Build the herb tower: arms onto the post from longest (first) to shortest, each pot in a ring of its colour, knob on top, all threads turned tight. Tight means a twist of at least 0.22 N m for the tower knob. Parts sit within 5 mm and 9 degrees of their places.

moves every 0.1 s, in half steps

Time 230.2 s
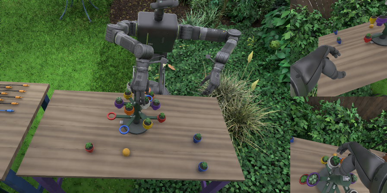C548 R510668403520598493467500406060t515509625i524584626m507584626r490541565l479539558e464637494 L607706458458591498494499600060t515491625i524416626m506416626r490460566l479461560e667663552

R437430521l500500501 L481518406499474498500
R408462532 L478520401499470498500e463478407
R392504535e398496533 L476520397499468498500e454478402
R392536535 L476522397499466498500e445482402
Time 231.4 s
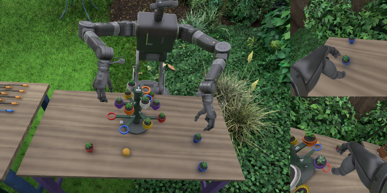C548 R460688418520598493467500406060t515509625i524584626m507584626r490541566l478539559e418647514 L596722399468592476439499579060t515491625i524416626m506416626r490460566l479461560e631662501

R418582529 L489524440497488499500e423532456
R421580530 L493522461e445528472
R424580528 L499514480
R434574525
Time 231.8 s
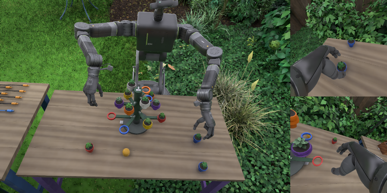C548 R444704423520598493467500406060t515509625i524584626m507584626r490541566l478539559e409655523 L595726390469591474435500576060t515491625i524416626m506416626r490460566l479461560e620666495

R453560518
R471544513
R488524506
hold
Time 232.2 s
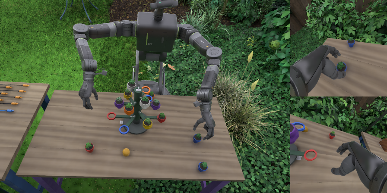C548 R437714426520598493467500406060t515509625i524584626m507584626r490541566l478539559e406660526 L595727389469591473435500576060t515491625i524416626m506416626r490460566l479461560e620666495

hold
hold
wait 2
R504496503
R505496502 L504498503
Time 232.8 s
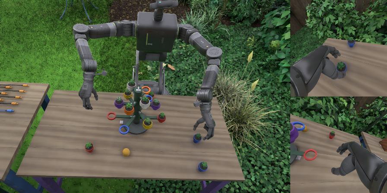C548 R437714426520598493467500406060t515509625i524584626m507584626r490541566l478539559e406660526 L595727389469591473435500576060t515491625i524416626m506416626r490460566l479461560e620666495

hold
hold
hold
L501512502t500498500i500502500m500503500
L501528502t501497500i500501500m500502500
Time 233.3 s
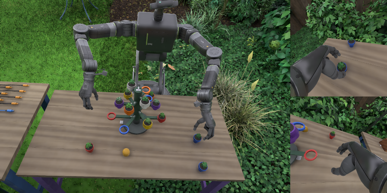C548 R437714426520598493467500406060t515509625i524584626m507584626r490541566l478539559e406660526 L595727389469591473435500576060t515491625i524416626m506416626r490460566l479461560e620667495

L501544502t501493499i499503499m500504499r500500498l500500498
L503544501t501500500i500500499m500501500r500501500l500501500
L502538504t500501500i500501500r500500501l500500501
L502526504r500500501l500500501
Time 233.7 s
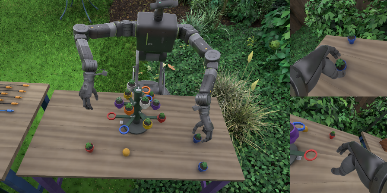C548 R437714425520598493467500406060t515509625i524584626m507584626r490541566l478539559e406660526 L595736389469591474435500576055t515488624i524418625m506419625r490460566l479461559e619672494

L499512503
L501504502
hold
hold
Lt500495500i500505500m500505500
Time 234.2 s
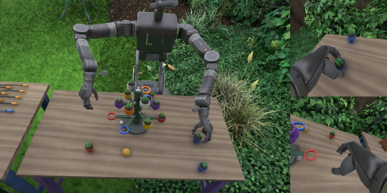C548 R437714426520598493467500406060t515509625i524584626m507584626r490541566l478539559e406660526 L595738389469591473435500576055t515489624i524418626m506418626r490460566l479461560e618673494

L501500502
Lt500495500i500505500m500506500
Lt500496500i500505500m500506500
Lt500496500i500505500m500506500
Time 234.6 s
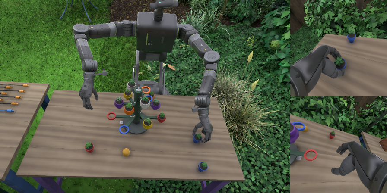C548 R437714425520598493467500406060t515509625i524584626m507584626r490541566l478539559e406660526 L595738389469591473435500576044t515484624i524425626m506425626r490460566l479461560e618673494

Lt500501500i500505500m500500499
Lt500498500i500501500m500502499
Lt500493499i500502499m500504499r500500499l500500499
Lt500487498i499504499m500506499r500500497l501500497
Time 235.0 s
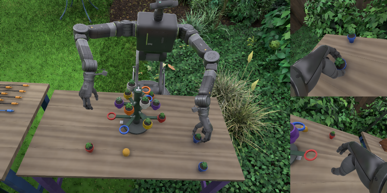C548 R437714426520598493467500406060t515509625i524584626m507584626r490541566l478539559e406660526 L595738389469591473435500576042t515484625i524427626m506427625r490460566l478461559e618673494

L502494504t501487498i499505499
L502476504t501487498i499506499m500507498r500500497l501499497
L496456506r500500497
L475440526501504502500r500500497l500500498e521456510
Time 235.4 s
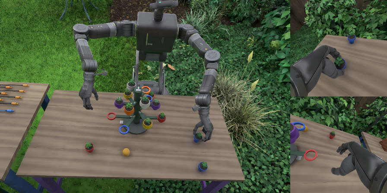C548 R437714425520598493467500406060t515509625i524584626m507584626r490541566l478539559e406660526 L595735389469591473435500576041t515483624i523427625m506427625r490460562l479460556e619671495

L454438551501508502500r500500497l500500498
L437442571500510500500
L428450578500510500500r500499497l500499498
L422454581500512500500
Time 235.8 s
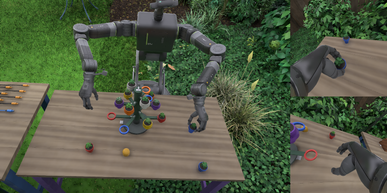C548 R437714426520598493467500406060t515509625i524584626m507584626r490541566l478539559e406659526 L584724401468591475439500579041t515483624i523427625m506427625r490460559l479460553e626662498

L420454581501512502500e516462514
L421454583501514502500r500499499l500499498e510462511
L420454584500514500500e505464509
L420456584500514500500e498468505
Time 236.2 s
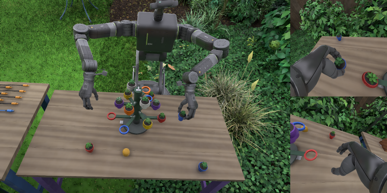C548 R437714426520598493467500406060t515509625i524584626m507584626r490541566l478539559e406660526 L569716416466591478446500584041t515483624i523427625m506427625r490459557l478459551e629655501

L420454584500514500500r499499499e493466504
L419456582503514501500
L418460581503514501500
L415462580500514500500
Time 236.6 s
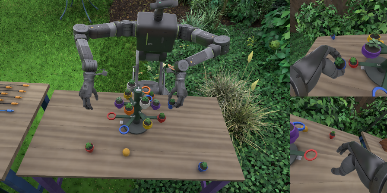C548 R437714426520598493467500406060t515509625i524584626m507584626r490541566l478539559e406660526 L553707431464591481453500588041t515483624i523427625m506427625r490458556l478459551e627649501

L412464579500512500500e460474487
L406468575500512500500e449472484
L404476567501512502500e436472481
L405494551501510502500
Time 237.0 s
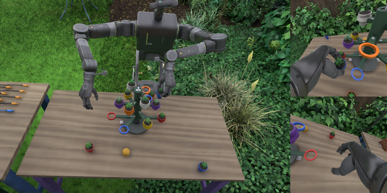C548 R437714426520598493467500406060t515509625i524584626m507584626r490541566l478539559e406659526 L535702445462591484461500592041t515483624i523427625m506427625r490458556l478459551e618643498

L412510530500508500500
L433520505500506500500
L457524491
L484516490
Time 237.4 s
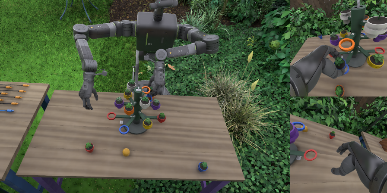C548 R437714425520598493467500406060t515509625i524584626m507584626r490541566l478539559e406660526 L521705448462591486464500593041t515483624i523427625m506427625r490458556l478459551e607645494

L498506496
hold
hold
L501498502
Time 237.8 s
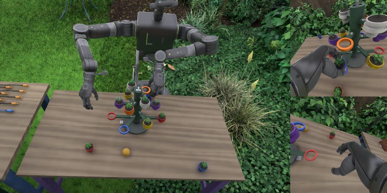C548 R437714426520598493467500406060t515509625i524584626m507584626r490541566l478539559e406660526 L520706447462591486464500593041t515483624i523427625m506427625r490458556l478459551e606646493

L501506502
L499520503499500498500
L500536504e487516493
L500544504e487516493
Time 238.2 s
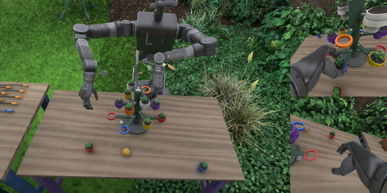C548 R437714426520598493467500406060t515509625i524584626m507584626r490541566l478539559e406660526 L520711447463592485464501593041t515483624i523427625m506427625r490458556l478459551e605648493

L501542502497500499500e492520493
L503534501
L503520501
hold
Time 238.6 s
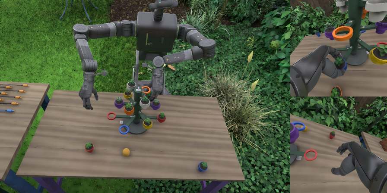C548 R437714425520598493467500406060t515509625i524584626m507584626r490541566l478539559e406660526 L520717447463592484465502594041t515483624i523427625m506427625r490458556l478459551e604651492

hold
hold
L501500502t500491499i500504500m500506499
Lt500497500i500501500m500502500
Lt500501500i500499500m500499500
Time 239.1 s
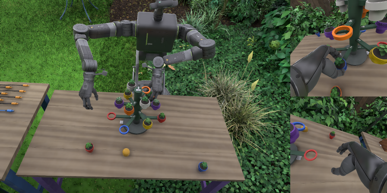C548 R437714426520598493467500406060t515509625i524584626m507584626r490541566l478539559e406660526 L520718447463592484465502593041t515483624i524427626m506426626r490458556l478459551e604651491

Lt500501500i500499500m500499500
Lt500501500i500498500m500498500
Lt500502500i500497500m500497500
Lt500505500i500493500m500493500r500501501l500501501
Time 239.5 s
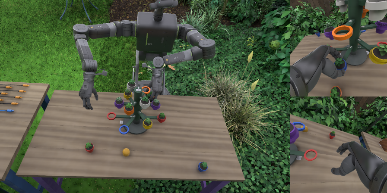C548 R437714426520598493467500406060t515509625i524584626m507584626r490541566l478539559e406660526 L520718447463592484465502593046t515485624i524425626m506424626r490458556l478459551e604651491

Lt500506500i500491500m500492500r500503503l501502503
Lr500501506l501502505
Lt500502500r500500505
Lr500500503
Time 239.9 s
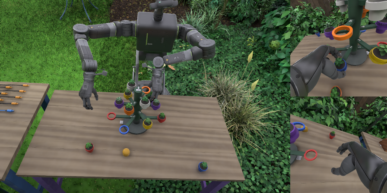C548 R437714426520598493467500406060t515509625i524584626m507584626r490541566l478539559e406660526 L520718447463592484465502593060t515491624i524416626m506416626r490460562l479461555e604651491

L502488504r500500502l500500502
L502468504502502499500r500500502
L505442509503504496500r500500502l500500502
L507424523503508492500r500500502e508448516
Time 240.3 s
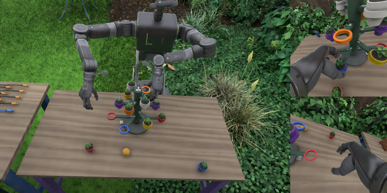C548 R437714425520598493467500406060t515509625i524584626m507584626r490541566l478539559e406660526 L520713448464592486465501594060t515491624i524416626m506416626r490460564l478461558e605649492

L514430549505510488500r500500502l501500502e513442520
L522458581506514486500e517450520
L526504594505514484500
L524550586505514484500
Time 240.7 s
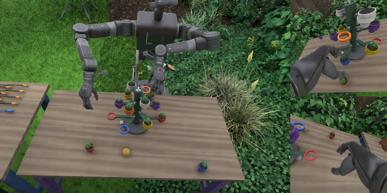C548 R437714426520598493467500406060t515509625i524584626m507584626r490541566l478539559e406659526 L523704461471595491473501596060t515491624i524416626m506416626r490460566l479461559e608640496

L519580562505514484500
L511594539504512487500e482538482
L505584522504508491500e480536483
L501566511503504496500
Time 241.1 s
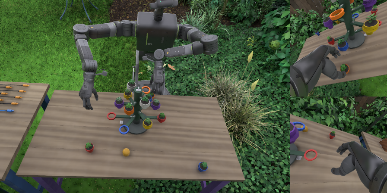C548 R437715425520598493467500406060t515509625i524584626m507584626r490541566l478539559e406660526 L526721470479598496481500598060t515491624i524416626m506416626r490460566l479461559e605646493

L502538504
L504518503
hold
hold
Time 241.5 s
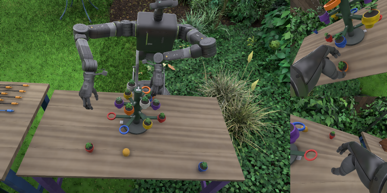C548 R437714426520598493467500406060t515509625i524584626m507584626r490541566l478539559e406660526 L526726470479598496481500598060t515491624i524416626m506416626r490460566l479461559e605649492

L504514503t500497500i500502500m500502500
L505530504i500501500m500502499
L505544504t500492500i500503500m500504499r500500498l500500498
L504544503t500499500i500501500m500501500r501500500l499500500e487528493
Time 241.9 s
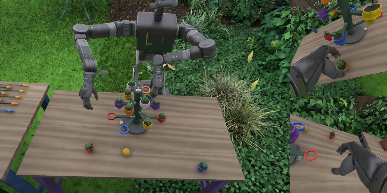C548 R437714426520598493467500406060t515509625i524584626m507584626r490541566l478539559e406660526 L527731470479598497481499598054t515487625i524417626m506419625r490460566l479461559e604653491

L501538502r500500501l500500501
L501528502r500500501
L502514504
hold
